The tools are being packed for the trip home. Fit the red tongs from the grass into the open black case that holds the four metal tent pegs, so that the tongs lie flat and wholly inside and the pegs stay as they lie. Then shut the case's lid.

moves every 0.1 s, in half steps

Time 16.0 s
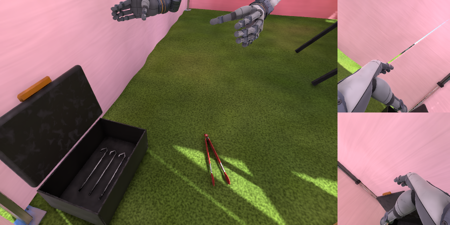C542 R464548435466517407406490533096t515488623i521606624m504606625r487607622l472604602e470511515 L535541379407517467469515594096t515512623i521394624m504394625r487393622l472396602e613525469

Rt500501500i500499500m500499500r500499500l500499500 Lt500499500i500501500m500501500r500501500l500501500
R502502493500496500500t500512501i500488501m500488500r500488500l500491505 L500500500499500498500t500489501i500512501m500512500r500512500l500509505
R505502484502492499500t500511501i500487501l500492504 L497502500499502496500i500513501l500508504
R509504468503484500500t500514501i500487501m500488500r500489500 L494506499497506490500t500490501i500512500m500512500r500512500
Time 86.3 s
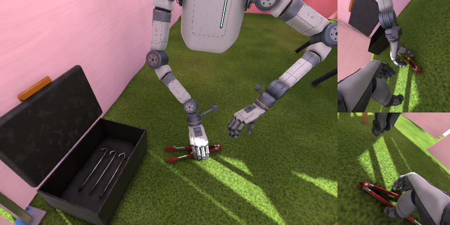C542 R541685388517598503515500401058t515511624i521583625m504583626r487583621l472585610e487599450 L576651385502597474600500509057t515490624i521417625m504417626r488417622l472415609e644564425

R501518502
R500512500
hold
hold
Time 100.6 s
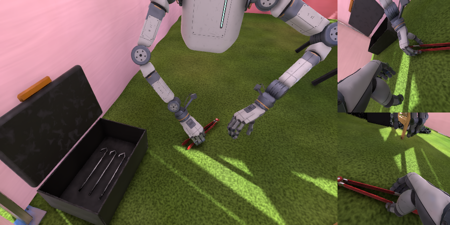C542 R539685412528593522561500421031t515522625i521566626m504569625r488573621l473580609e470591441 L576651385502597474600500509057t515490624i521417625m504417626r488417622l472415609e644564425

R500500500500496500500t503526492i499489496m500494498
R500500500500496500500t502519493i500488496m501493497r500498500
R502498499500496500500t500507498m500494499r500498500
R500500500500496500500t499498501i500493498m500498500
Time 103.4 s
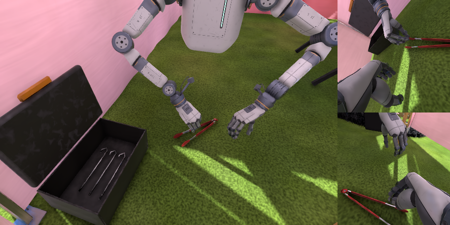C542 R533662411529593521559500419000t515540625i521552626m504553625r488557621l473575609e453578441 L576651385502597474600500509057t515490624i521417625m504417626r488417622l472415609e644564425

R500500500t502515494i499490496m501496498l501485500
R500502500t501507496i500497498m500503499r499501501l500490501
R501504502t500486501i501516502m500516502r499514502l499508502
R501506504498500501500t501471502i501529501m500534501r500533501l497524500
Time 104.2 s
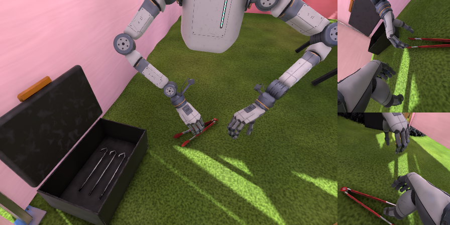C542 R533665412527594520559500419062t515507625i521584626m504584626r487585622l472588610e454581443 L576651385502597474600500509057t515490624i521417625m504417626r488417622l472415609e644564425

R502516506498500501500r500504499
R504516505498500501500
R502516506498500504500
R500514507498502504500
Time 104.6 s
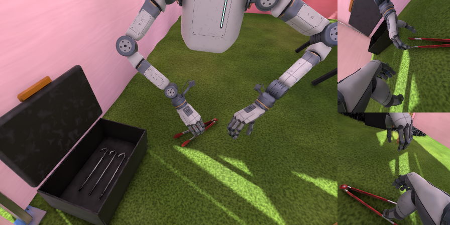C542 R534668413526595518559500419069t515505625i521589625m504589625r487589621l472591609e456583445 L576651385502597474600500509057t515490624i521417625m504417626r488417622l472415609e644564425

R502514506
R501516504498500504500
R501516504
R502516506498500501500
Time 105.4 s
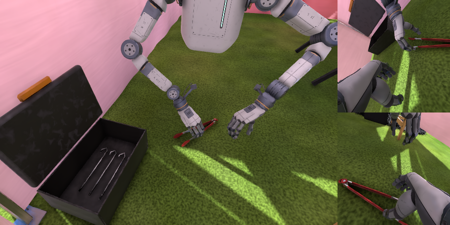C542 R534675416522596516557500418069t515505625i521589625m504589625r487589621l472591609e460588450 L576651385502597474600500509057t515490624i521417625m504417626r488417622l472415609e644564425

R502516506497500502500
R502518506498500504500
R501520504
R500524503
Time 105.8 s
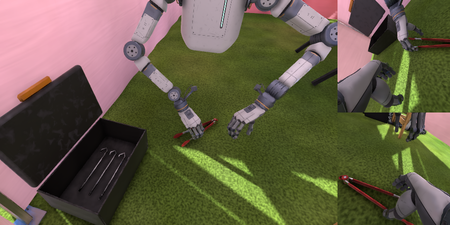C542 R535679417520597514558500418069t515505625i521589625m504589625r487589621l472591609e462591452 L576651385502597474600500509057t515490624i521417625m504417626r488417622l472415609e644564425

R498528501498502501500
R500528500
R500528500
R500522500
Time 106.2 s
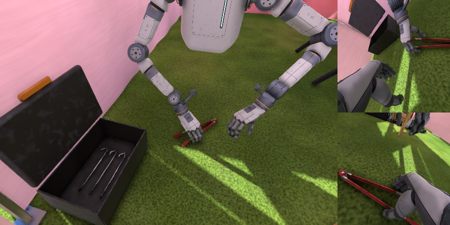C542 R534685417520597514557500418069t515505625i521589625m504589625r487589621l472591609e466594454 L576651385502597474600500509057t515490624i521417625m504417626r488417622l472415609e644564425

R500516500
R498510501
hold
Rm499503501r500502501
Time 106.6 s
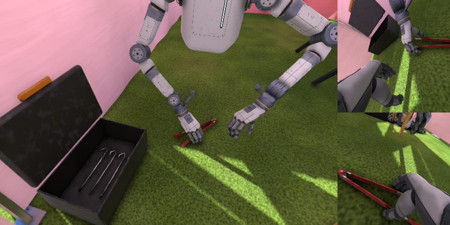C542 R535686417520597512557498418068t515505625i521589625m504587625r488588621l472591609e467594455 L576651385502596474600500509057t515490624i521417625m504417626r488417622l472415609e644564425

Rr500503501
Ri500497500m499499501r500498501l500498500
R498504504t500503499i500494500m500495500r500495500l500494501
R498498504i500494500
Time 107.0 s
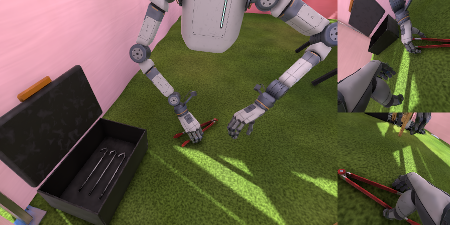C542 R535686417520597512557499418064t515506624i521585625m504585625r488585621l472587609e467594455 L576651385502597474600500509057t515490624i521417625m504417626r488417622l472415609e644564425

R498496504t500504500i500494500m500495500r500495500l500495500
Rt500506500i500495500m500495500r500495500l500496500
Rt500506500i500495500m500495500r500495500l500496500
Ri500495500m500495500r500495500l500496500
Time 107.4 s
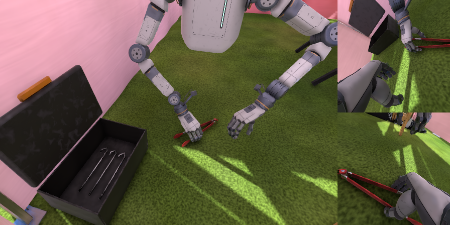C542 R535685417520597513557500418052t515511624i521579625m504578625r488579621l472581609e467594454 L576651385502597474600500509057t515490624i521417625m504417626r488417622l472415609e644564425

Rt500499500i500495500m500495500r500495500l500496500
Ri500495500m500496500r500499500l500496500
Ri500496500m500495500r500501500l500501500
Ri500496500m500495500
Ri500496500m500501500
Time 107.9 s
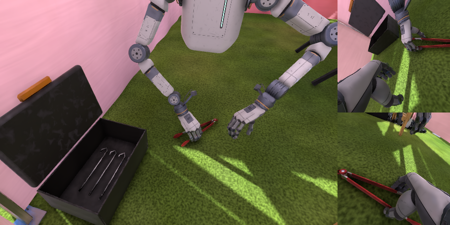C542 R535685417520597514557500418049t515509624i521572625m504573625r488578621l472580609e467594454 L576651385502597474600500509057t515490624i521417625m504417626r488417622l472415609e644564425

Ri500496500
Ri500499500l500501500
Rt500512499i500497499m500496499r500499500
Rt501525497i499490498m500492499r500497500
Rt502536493i499484496m500489498r500496500l500499500
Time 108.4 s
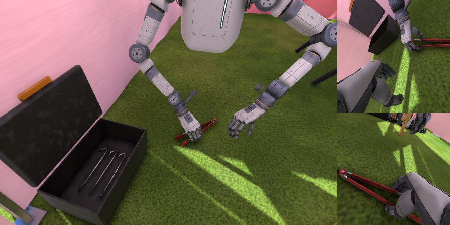C542 R534685417520597514557500418033t515521623i521568625m504570625r488577622l472581609e467594454 L576651385502597474600500509057t515490624i521417625m504417626r488417622l472415609e644564425

Rt503528493i499484495m500491497r500496499
Rt503521494i500480494m500489498r500496499
Rt502512497i500482495m500491499r500496500
Rt500505499i500487496m500494500r500498500
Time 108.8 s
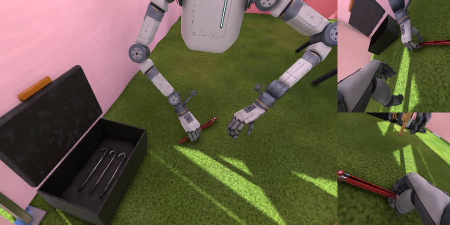C542 R535685417520597514557500418007t516536621i521556623m504559623r488572621l472580609e467594454 L576651385502597474600500509057t515490624i521417625m504417626r488417622l472415609e644564425

Rt500502500i499490497
Rt501507498i499490497m500496500r500498500
Rt502510497
Rt502512496i499490497m500496499
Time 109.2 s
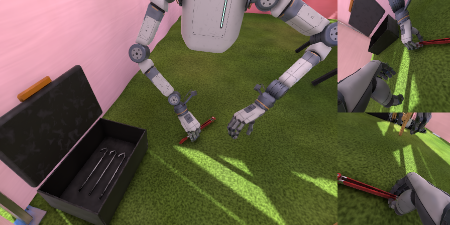C542 R535685417520597514557500418007t515533622i521554623m504557624r488570621l472580609e467594454 L576651385502597474600500509057t515490624i521417625m504417626r488417622l472415609e644564425

Rt502513497m500496499r500498500
Rt502514496i499490496m500495498
Ri499489496
R499496498t502515495i499488496m501494498r500499500
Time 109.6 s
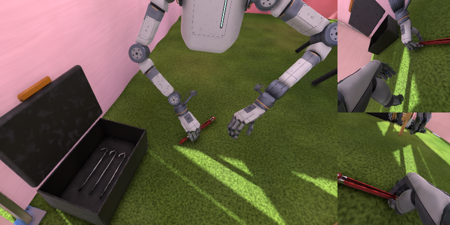C542 R535685417520597514557500418006t515533623i520554624m504556624r488568621l472580609e467594454 L576651385502597474600500509057t515490624i521417625m504417626r488417622l472415609e644564425

R499492498r500499500
R499482498
R500472500t503516495i500487495m500493497r500499500
R497460500500502500500
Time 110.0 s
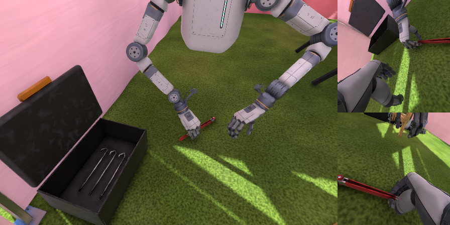C542 R534681417520597513557500418006t515533623i520553625m504555624r488567621l472580609e464592454 L576651385502597474600500509057t515490624i521417625m504417626r488417622l472415609e644564425

R493452500500504500500t503519494i500486494m500493497r500498500
R493448498500504500500t503521492i499484492m500491496e468476497
R492448499500504500500t503523490i499489495m500492497r500498500e469476495
R493462500500504500500t504521490i499488494m500496499r500497500l500499500
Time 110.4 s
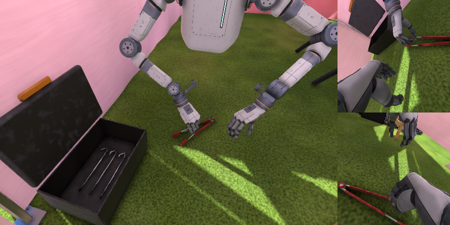C542 R533670417520597512554500416000t514542621i519550624m504549622r488565621l472580609e457588454 L576651385502597474600500509057t515490624i521417625m504417626r488417622l472415609e644564425

R496476501502504499500t501492503i502505502m500505503r500500501l501500500
R497488500t501495504i501500502m500502503r500497501l500496500
R499496498t500496503r500496500
Rt500501501r500495500
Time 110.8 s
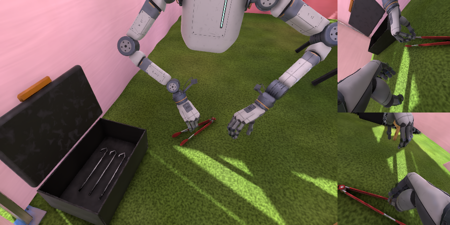C542 R532668417521597513553500415000t515537624i521551626m504551625r488561622l472576609e455586454 L576651385502597474600500509057t515490624i521417625m504417626r488417622l472415609e644564425

Rt500504500r500495500l500496500
Rt500504500r500495500l500496500
R500500500t500499500i500505500m500506500r500498500l500489500
Rt500486500i501518500m500518501r500511500l500498500
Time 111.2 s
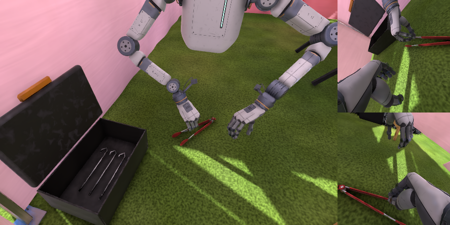C542 R532668417521597513553500415000t515539625i521550626m504552625r488557622l472571610e455586454 L576651385502597474600500509057t515490624i521417625m504417626r488417622l472415609e644564425

R500502500t501479500i500527500m500528500r500519500l501512500
R500504500t500470500i500532499m500530500r500525500l499521500
R501506502i500521499l500516499
R500508503500498500500i500513499r500513500l501507499
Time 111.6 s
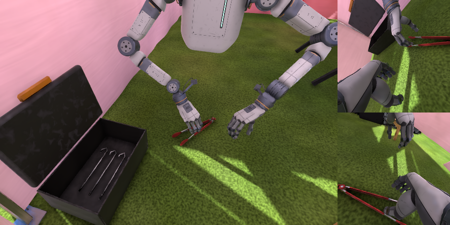C542 R532669417521597513553500415061t515509625i521584626m504585625r488583622l472588609e456587454 L576651385502597474600500509057t515490624i521417625m504417626r488417622l472415609e644564425

R500510503502498499500l501503499
R500510500m500501500
R500508500500498500500l500501500
R500508503500498500500
